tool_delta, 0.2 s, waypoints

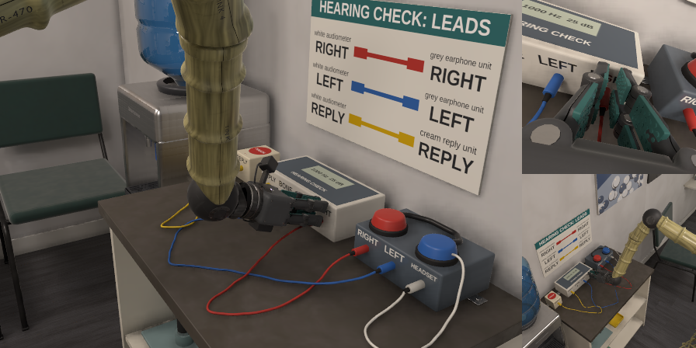R 106 455 927, 79 36 50, 53 1 -85, 13. Camera 516, 0 38 93, 100 -1 0

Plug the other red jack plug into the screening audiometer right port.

R502500500500501500511
